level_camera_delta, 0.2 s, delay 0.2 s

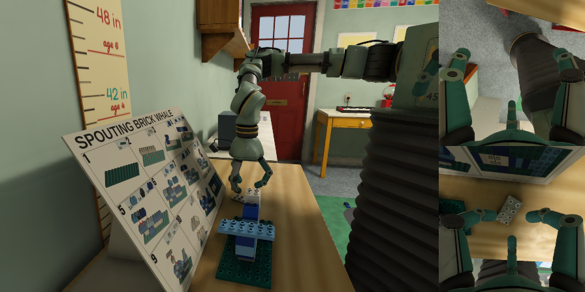R 75 291 612, 0 100 0, 58 0 81, 53, tips 0 -36 138, 29 17 135, -29 17 135. L 362 9 308, 0 100 0, -53 0 85, 142, tips 0 82 147, 71 -41 147, -71 -41 147. Base. Camera 334, 0 27 96, 100 0 0

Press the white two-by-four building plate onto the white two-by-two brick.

R500531500500500500499t500502497i500500499m500499500 L500500500500500500500 B500500500
